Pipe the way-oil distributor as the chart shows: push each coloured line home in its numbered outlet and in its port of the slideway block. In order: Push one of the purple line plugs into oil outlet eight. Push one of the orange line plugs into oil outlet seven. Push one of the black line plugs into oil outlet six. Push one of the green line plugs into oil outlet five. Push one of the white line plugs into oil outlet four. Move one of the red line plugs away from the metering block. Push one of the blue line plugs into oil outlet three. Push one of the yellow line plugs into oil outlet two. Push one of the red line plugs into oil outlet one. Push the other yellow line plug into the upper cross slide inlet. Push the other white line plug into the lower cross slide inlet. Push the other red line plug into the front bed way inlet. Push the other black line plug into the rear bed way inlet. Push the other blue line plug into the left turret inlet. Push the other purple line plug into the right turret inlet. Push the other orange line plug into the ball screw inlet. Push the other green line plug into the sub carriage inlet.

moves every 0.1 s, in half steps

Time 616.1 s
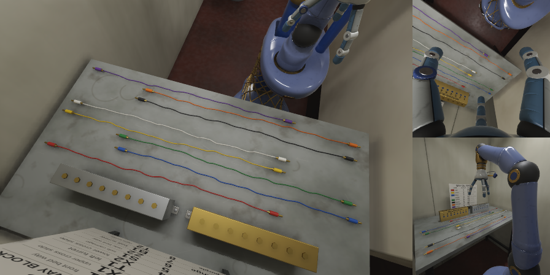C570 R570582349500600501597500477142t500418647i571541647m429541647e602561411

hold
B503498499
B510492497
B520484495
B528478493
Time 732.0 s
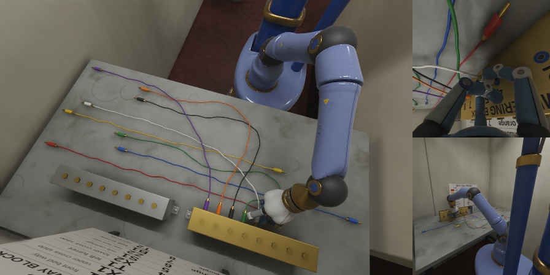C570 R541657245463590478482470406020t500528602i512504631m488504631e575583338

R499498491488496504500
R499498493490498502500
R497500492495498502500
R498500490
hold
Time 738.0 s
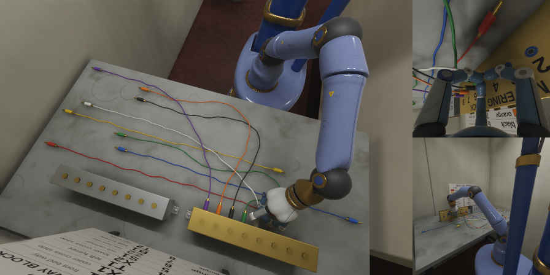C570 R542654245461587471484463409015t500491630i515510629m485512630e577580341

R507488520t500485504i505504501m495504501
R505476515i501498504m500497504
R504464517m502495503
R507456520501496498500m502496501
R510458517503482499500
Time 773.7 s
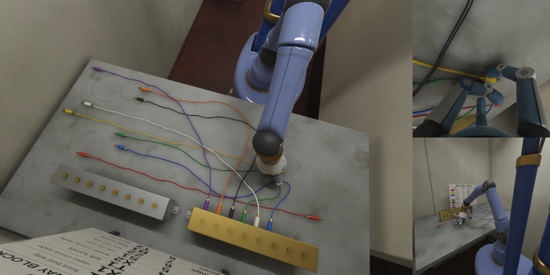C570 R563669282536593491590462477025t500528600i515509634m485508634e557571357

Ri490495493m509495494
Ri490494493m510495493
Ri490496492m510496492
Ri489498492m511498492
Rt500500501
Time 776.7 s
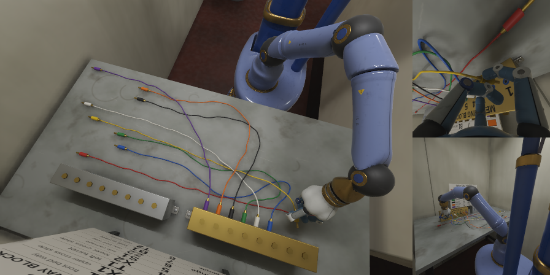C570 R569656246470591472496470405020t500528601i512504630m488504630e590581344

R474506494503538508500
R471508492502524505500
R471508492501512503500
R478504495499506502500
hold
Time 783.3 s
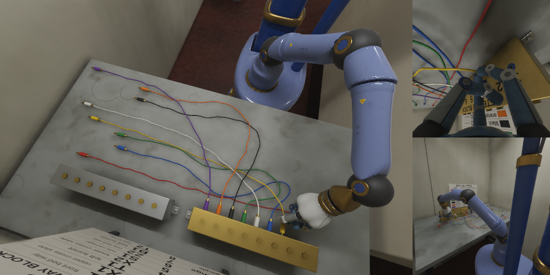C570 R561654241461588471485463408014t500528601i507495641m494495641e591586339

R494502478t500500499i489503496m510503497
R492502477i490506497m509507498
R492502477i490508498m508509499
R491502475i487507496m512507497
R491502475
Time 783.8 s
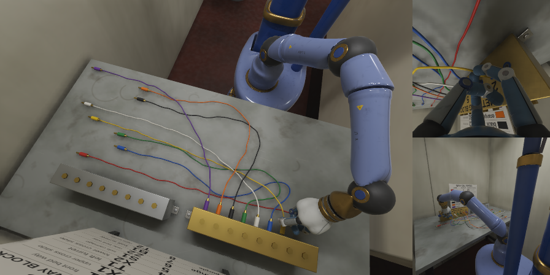C570 R561654237461588472485464408020t500528600i507489638m494489638e590589336

R492502477
hold
hold
hold
R496504498t500475529i498517495m501517495
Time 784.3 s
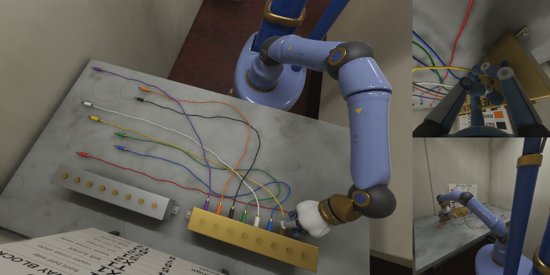C570 R560654236461588472485464408023t500527600i507487637m494486637e590591334

R500504511t500465532i504522493m495523493
R504502517t500463526i511526491m488526491
R505496519t500472510i514524491m486524491
R506486522i507510498m493510498
R506476518t500489502i503500503m498500503
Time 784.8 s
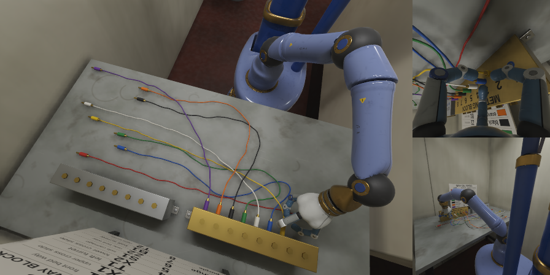C570 R562652241461587471485463408028t500484631i520515628m480515628e591585340

R506464518i498495505m502495505
R507456518501496498500t500497501
R515458517500482496500
R522470514500468494500
R528484510500456494500
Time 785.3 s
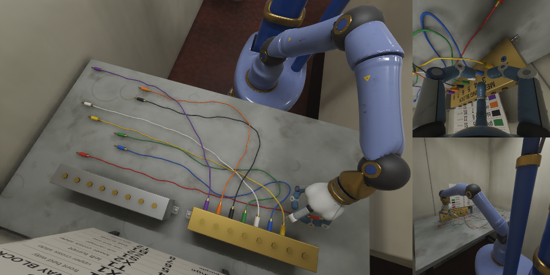C570 R566643245470589465500463407024t500480633i517510632m483510632e589578347

R532496502499448491500
R531504498500448489500
R532510496502448490500
R532514496504446491500
R528516495504446491500
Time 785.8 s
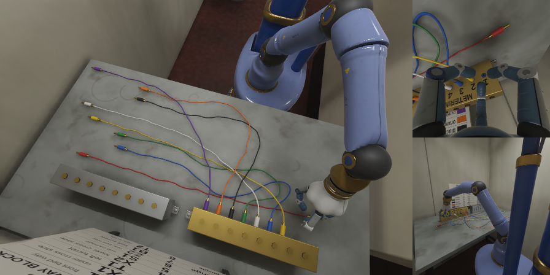C570 R576646244497591458541463417024t500480633i517510632m483510632e580574351

R527518492504446491500
R527518492504448491500
R529522493506446490500
R527522492508446492500
R525524491508446492500
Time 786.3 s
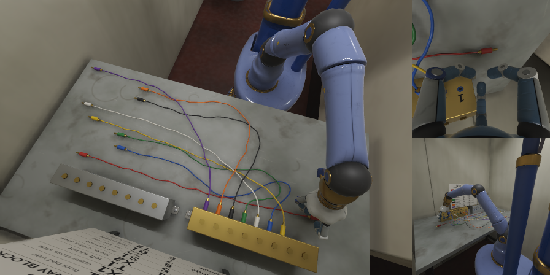C570 R583651243520592467572463441024t500480633i517510632m483510632e571578344

R526524494508448492500
R523526492509450495500
R520526493508452497500
R518524494506460496500
R514518497506468496500
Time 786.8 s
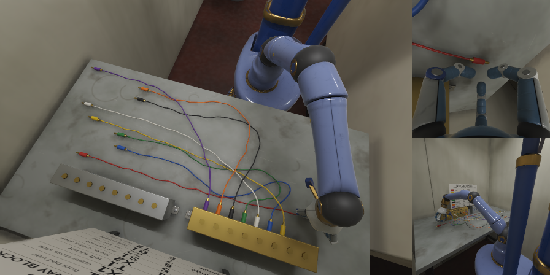C570 R590657241535593486589463475024t500480633i517510632m483510632e566591331

R512516496505476498500
R510516496503484499500
R507510499
hold
hold
hold
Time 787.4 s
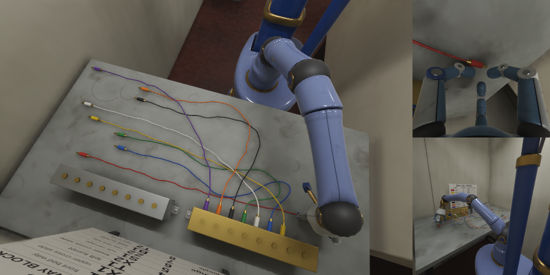C570 R592660241537593493591462486024t500480633i517510632m483510632e566597327

Rt500507503
Rt500512504
Rt500518497
Rt500522486
Rt500522485
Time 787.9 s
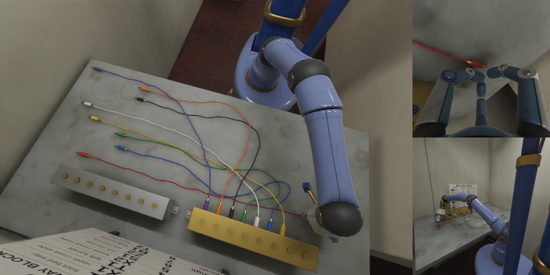C570 R592660241537593493591462486012t500502627i517510632m483510632e566597327

Rt500520483
Rt500517483
Rt500516482
Rt500511486
hold
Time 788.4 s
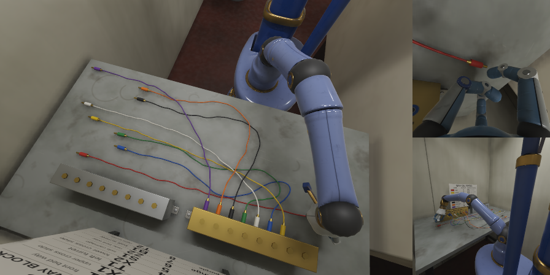C570 R592660241537593493591462486028t500526605i517510632m483510632e566597327

hold
R497502501t500501498
R495504502
R492506503t500501500
R492506503t500500501
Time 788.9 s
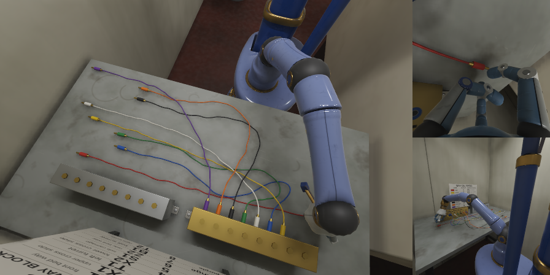C570 R591661242537593493591462486029t500528601i517510632m483510632e566596327

R492506503502500501500
R492508503t500499498
R492508503
R492508503
R493508501
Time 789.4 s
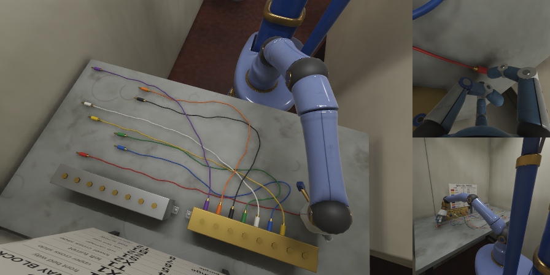C570 R589663242537593494592462485029t500528599i517510632m483510632e565596327

R493508501
R495508502t500500501
R497510503
R497510501t500501502e507500499
R497510501t500501502
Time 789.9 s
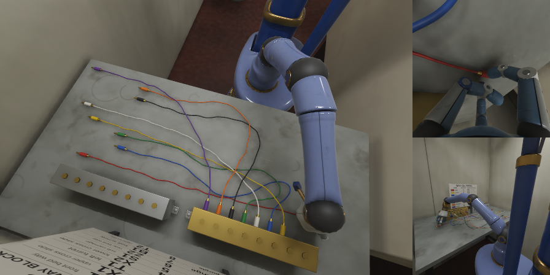C570 R588666243537593494591462485029t500528601i517510632m483510632e565596327

R500510500
R498508499t500499498
R500506500
R499506502
R499506502
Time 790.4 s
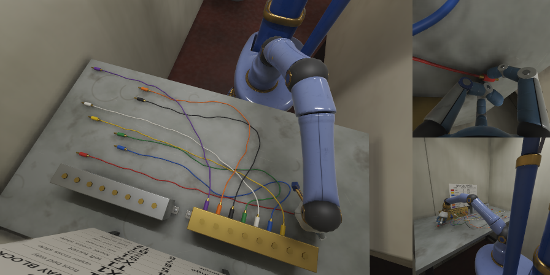C570 R588669243537593494592462485029t500527599i517510632m483510632e565597327

R500506500
R500506500
R500506500t500501501
R500506500t500501502
R500508500t500501502
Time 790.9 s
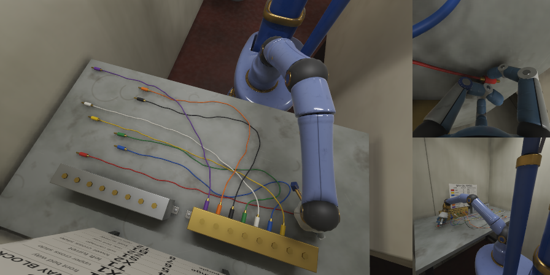C570 R588670243537593494591462485029t500528601i517510632m483510632e565597327

R500500500m500500501
Rt500499498
hold
R500500500
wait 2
R500498500t500500501
hold
R500498500t500501501
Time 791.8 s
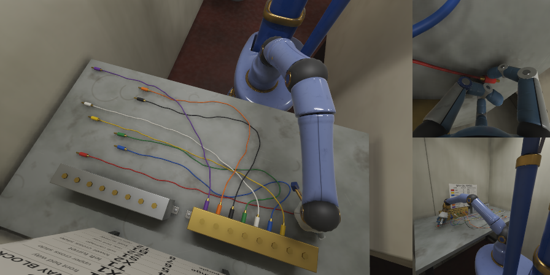C570 R588669243537593494592462485029t500527600i517510632m483510633e565597327

Rt500501502
hold
R500500500t500500499
Rt500499498
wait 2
Ri495496502m505497502
Ri494496500m506496499
Rt500501501i492495496m509494494
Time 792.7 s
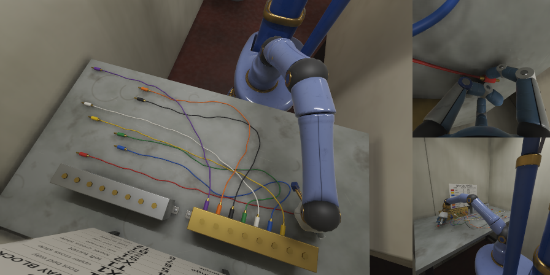C570 R588669243537593494592462485025t500527599i514508633m486509634e565597327

Rt500501502i490494493m508495493
Ri491494493m507496494
Ri490496492
Rt500499498i489498492
hold
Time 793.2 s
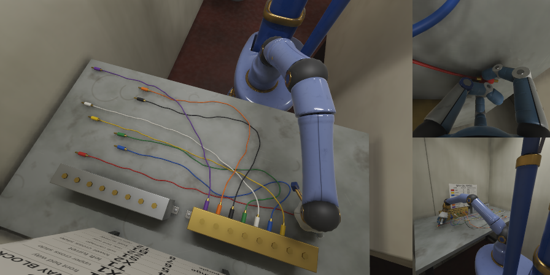C570 R588669243537593494592462485020t500528601i511503630m487504630e565597327

hold
R500482500500502500500i490499494
R500462500500508500500
R501446503497520501500
R503438503494532504500
